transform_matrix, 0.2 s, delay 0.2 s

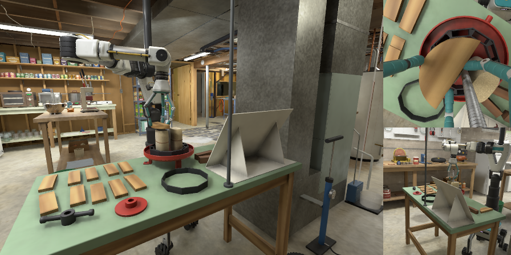R 390 -334 204, -3 -7 -100, 41 91 -7, 63, tips 0 -47 199, 27 20 198, -26 20 198. Base. Camera 1010 -973 342, -56 81 -18, 82 57 -1
matrix: -0.914 0.405 -0.029 0.390 0.406 0.911 -0.067 -0.334 0.000 -0.073 -0.997 0.204; gripper: 0.063; thumb: 0.000 -0.047 0.199; index: 0.027 0.020 0.198; middle: -0.026 0.020 0.198
base: 0.000 0.000 0.000

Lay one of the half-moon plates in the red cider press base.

matrix: -0.912 0.409 -0.027 0.390 0.410 0.910 -0.064 -0.332 -0.001 -0.070 -0.998 0.202; gripper: 0.048; thumb: 0.000 -0.027 0.196; index: 0.025 0.005 0.196; middle: -0.023 0.005 0.196
